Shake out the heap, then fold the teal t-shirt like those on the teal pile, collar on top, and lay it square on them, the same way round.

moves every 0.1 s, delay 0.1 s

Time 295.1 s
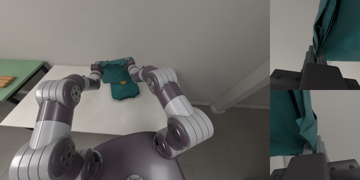C552 R487612416465508593497400508011e528564311 L436612404489509599501600491009e448561294

R500503518 L500503517
R500504522 L500505521501500500500
R500505526501501500500 L500506524
R500506529 L500505527
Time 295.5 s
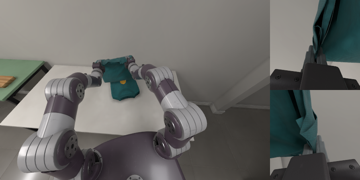C552 R487614425465508593497400508011e527568317 L436614412489508599501600492009e447565300

R500507532 L500506530
R500507534 L500507531
R500507535501500500500 L500507532501500500500
R500507535 L499507533
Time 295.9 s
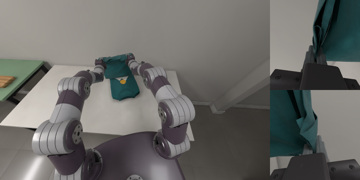C552 R487617439465508594497400507011e525576327 L436617425489508599501600492009e447573309

R500507535501501501500 L499507533501500501500
R500506534 L500506532
R500506532 L500506530501500500500
R500505530 L499505528
